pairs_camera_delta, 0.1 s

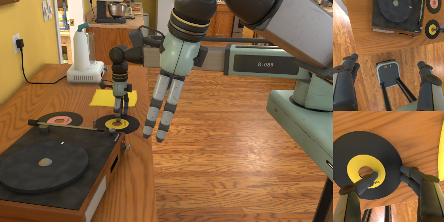R -183 14 1184, -5 91 42, 12 -41 90, 48, tips 0 -32 146, 12 34 146, -12 34 146. L -9 -11 546, -26 74 62, 13 -61 78, 126, tips 0 75 145, 12 -74 147, -12 -74 147. Camera 532, 5 -91 -42

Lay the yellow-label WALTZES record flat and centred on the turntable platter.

R: position x=+1 y=-11 z=-6 rotation rx=-0.1 ry=+0.0 rz=-0.1 grip=-16 thumb thumb_x=+0 thumb_y=+12 thumb_z=-3 index index_x=+0 index_y=-9 index_z=-2 middle middle_x=+0 middle_y=-9 middle_z=-2 | L: position x=+0 y=+0 z=+0
